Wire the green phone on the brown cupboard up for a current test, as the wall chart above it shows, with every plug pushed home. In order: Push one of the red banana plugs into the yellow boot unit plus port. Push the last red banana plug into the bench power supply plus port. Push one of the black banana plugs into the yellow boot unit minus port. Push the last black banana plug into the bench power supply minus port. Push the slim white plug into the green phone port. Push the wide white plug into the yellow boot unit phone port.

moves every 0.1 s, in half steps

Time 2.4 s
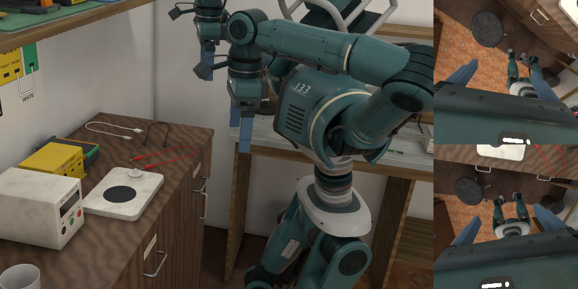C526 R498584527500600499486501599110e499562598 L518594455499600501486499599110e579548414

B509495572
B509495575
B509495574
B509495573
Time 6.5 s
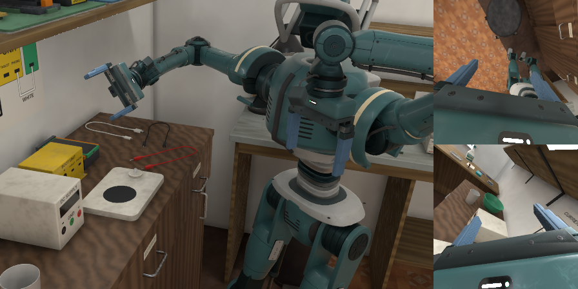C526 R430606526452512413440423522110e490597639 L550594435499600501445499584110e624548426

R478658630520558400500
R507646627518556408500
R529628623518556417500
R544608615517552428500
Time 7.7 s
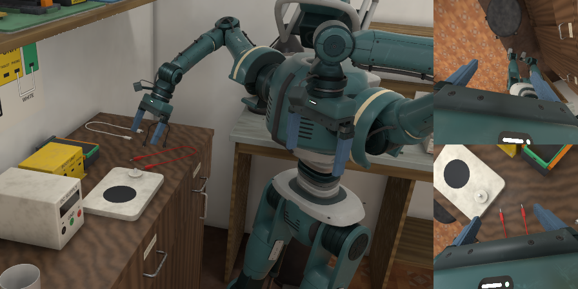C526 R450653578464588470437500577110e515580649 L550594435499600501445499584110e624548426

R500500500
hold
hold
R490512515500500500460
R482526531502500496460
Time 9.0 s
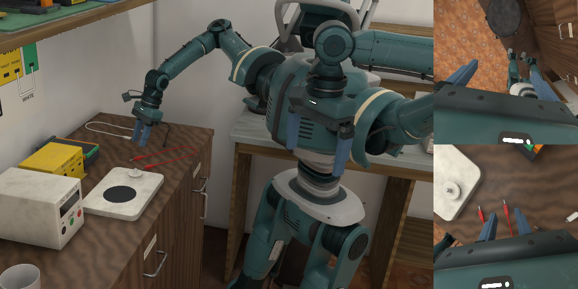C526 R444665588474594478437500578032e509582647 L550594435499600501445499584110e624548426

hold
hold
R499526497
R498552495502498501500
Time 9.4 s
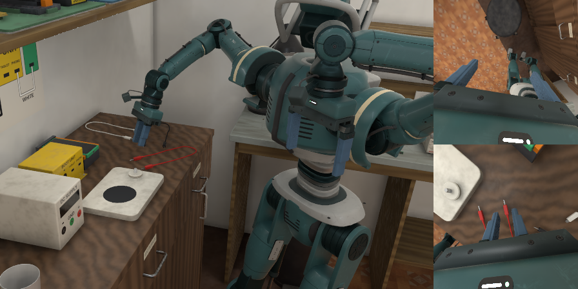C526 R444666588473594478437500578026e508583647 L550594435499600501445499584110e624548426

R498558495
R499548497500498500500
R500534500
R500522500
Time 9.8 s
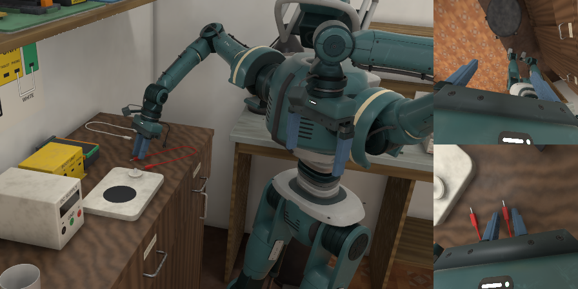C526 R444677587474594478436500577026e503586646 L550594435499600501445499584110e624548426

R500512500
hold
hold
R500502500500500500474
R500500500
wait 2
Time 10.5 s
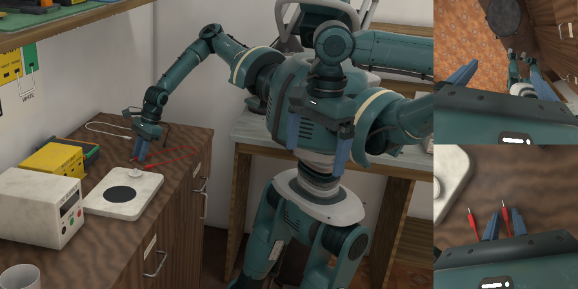C526 R444678587474594478436500577026e503587645 L550594435499600501445499584110e624548426

hold
hold
hold
hold
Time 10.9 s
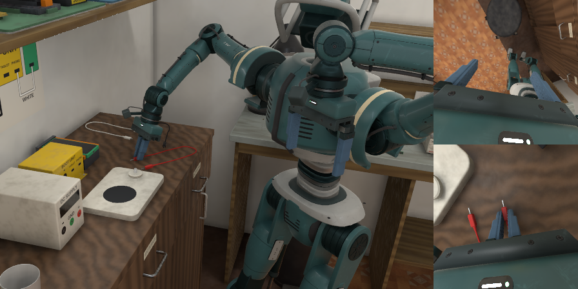C526 R444678588474594478436500577010e503587645 L550594435499600501445499584110e624548426

R493474487500504500500
R482452470500510500500
R468450448500522500500
R458462429500532500500
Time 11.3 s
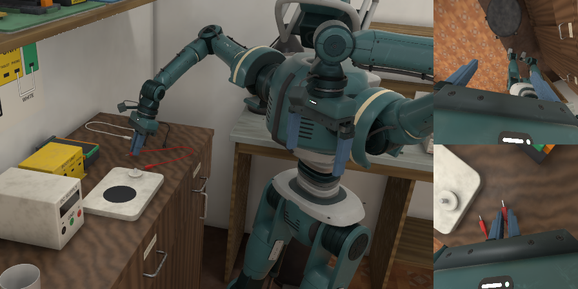C526 R440670581472594481443500582010e500589645 L550594435499600500445499584110e624548426

R452470419500536500500
R450476418500538500500
R451478416501538503500
R451478416501538503500
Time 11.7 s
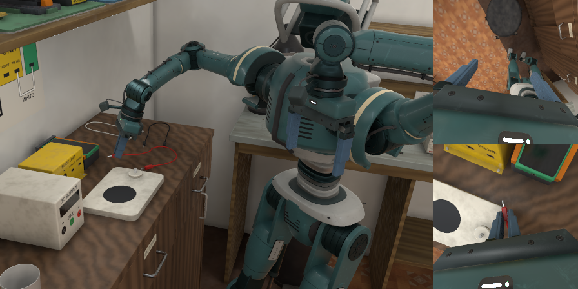C526 R430665564468594489468500595010e485602634 L550594435499600500445499584110e624548426

R451478416500538500500
R451478416500538500500e429538405
R453480417499538502500
R452478415499538502500
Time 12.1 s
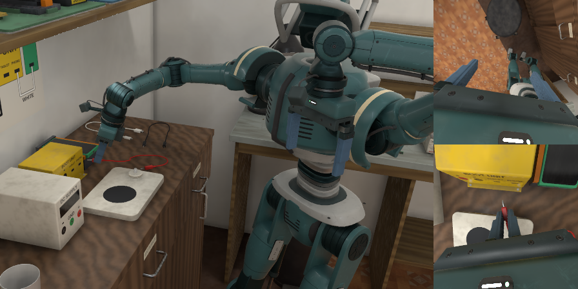C526 R420660548466594498493500600010e470612614 L550594435499600500445499584110e624548426

R453480417499536502500
R454478418501534503500
R460482430502528501500
R468486443500518500500
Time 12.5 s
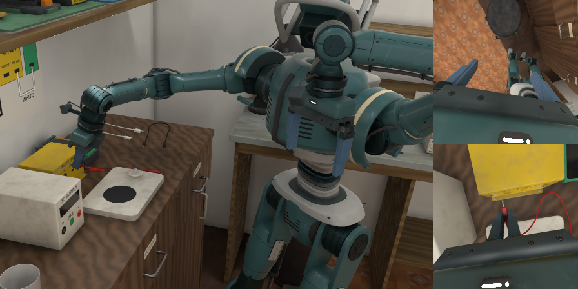C526 R411656530467594507519500598010e461614591 L550594435499600500445499584110e624548426

R482492469499508502500
hold
hold
hold
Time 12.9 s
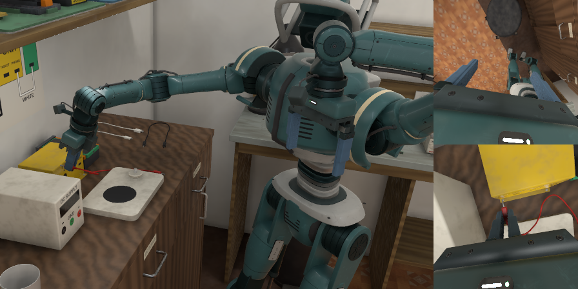C526 R407654524466594509525500597010e460614586 L550594436499600500445499584110e624548426

hold
hold
R498518499
R496538498
R496552495
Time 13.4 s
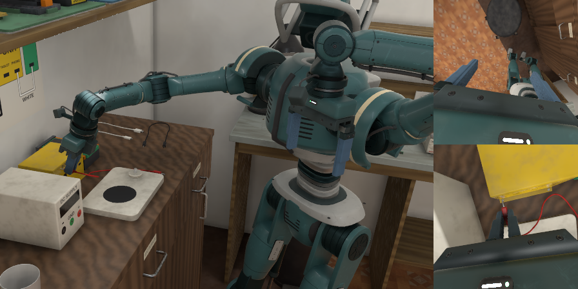C526 R407658524467594509525500597010e461615585 L550594435499600501445499584110e624548426

R495556497
R494546499
R495530502
R496514500
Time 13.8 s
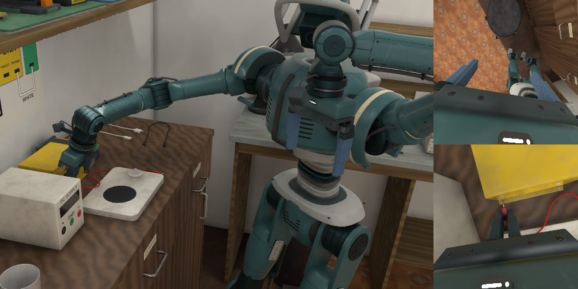C526 R406668524467594509525500597010e461619584 L550594435499600501445499584110e624548426

hold
hold
R502500501502500501500
hold
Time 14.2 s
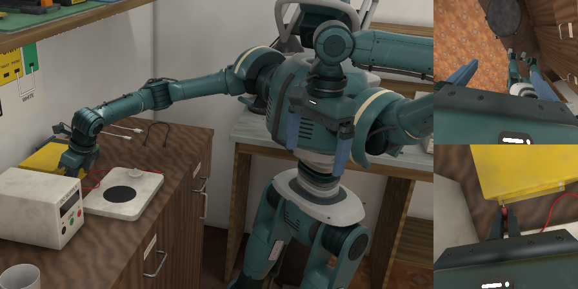C526 R406669524466594509525500597010e462620584 L550594435499600501445499584110e624548426

R500500500
Re499492502
R497498501
R495496502
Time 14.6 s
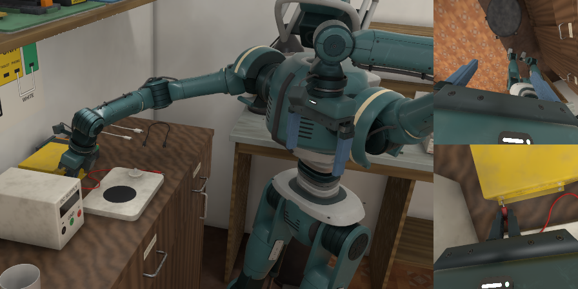C526 R405669524466594509525499597010e461618584 L550594435499600500445499584110e624548426

R492498503
R487498503
R484500505
R479500505
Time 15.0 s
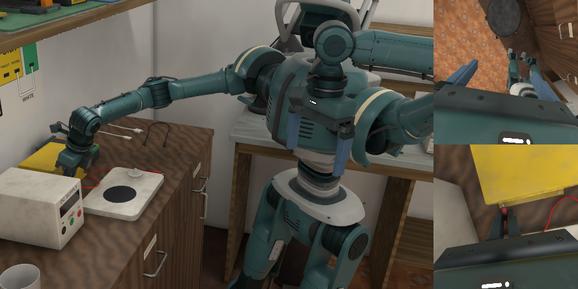C526 R403668524467594509525499597010e461618584 L550594435499600501445499584110e624548426

R477500506
R474500507
hold
R482502504
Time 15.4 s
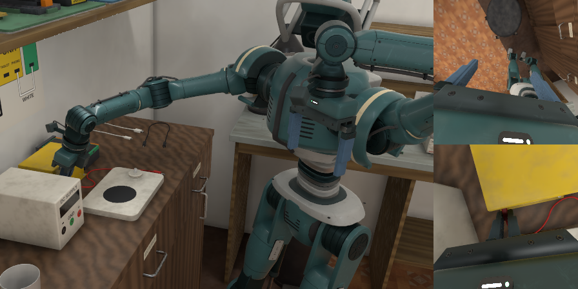C526 R402668525468594509525499597010e461618582 L550594435499600501445499584110e624548426

hold
hold
R492500503
R500500500
R503498499
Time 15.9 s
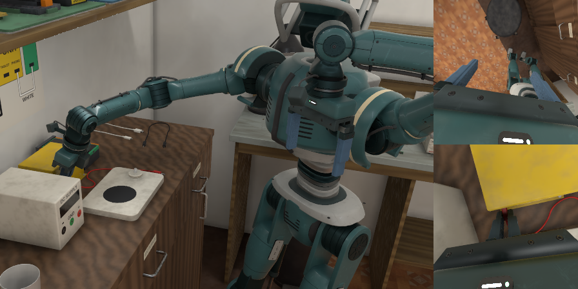C526 R402668525467594509525499597010e461618583 L549594435499600501445499584110e624548426

hold
hold
R500498500499500502514
R500500500499500502511
R500500500
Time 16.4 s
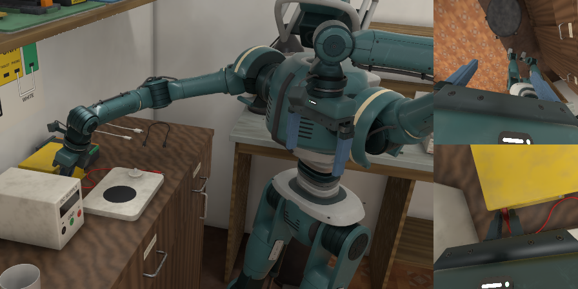C526 R402668525466594509525500597021e461618583 L550594435499600501445499584110e624548426

hold
hold
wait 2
R505478498500496500505
R513456496500488500500
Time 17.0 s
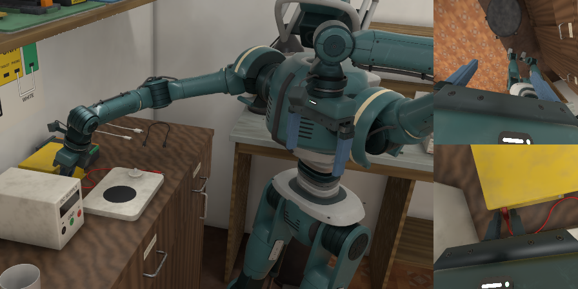C526 R402667524466593509524500597025e461618584 L550594435499600501445499584110e624548426

R516450495500468500500
R517456497500448500500
R524472510499438502500
R534488522499436502500
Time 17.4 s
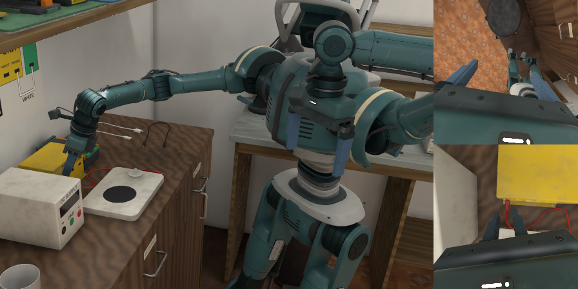C526 R405658524464593498496500600026e462615593 L550594435499600501445499584110e624548426

R540498527499436502500e521488578
R543500526499436502500
R543500526500434500500
R543498526500436500500
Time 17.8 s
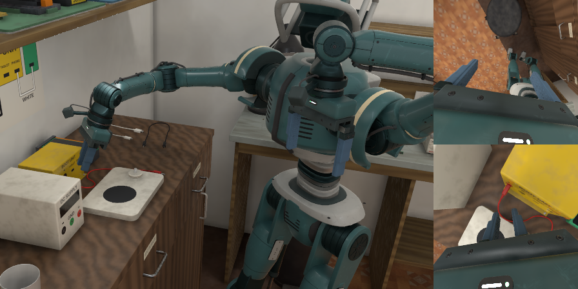C526 R415657530468592479444500583026e467612609 L550594435499600501445499584110e624548426

R542500528497436501500
R542500528497436501500
R544500529497436501500
R544500529498436499500
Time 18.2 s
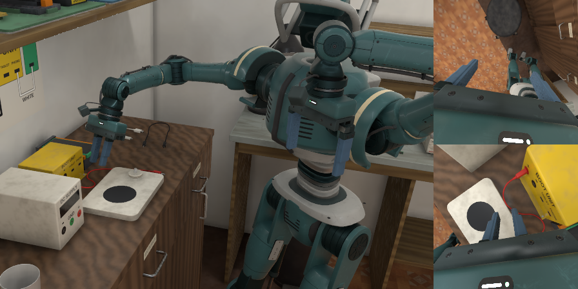C526 R425657537481592465412500548026e473609621 L550594435499600501445499584110e624548426

R545500530498434499500
R545500530497434501500
R544500532497436501500
R544500532498436499500
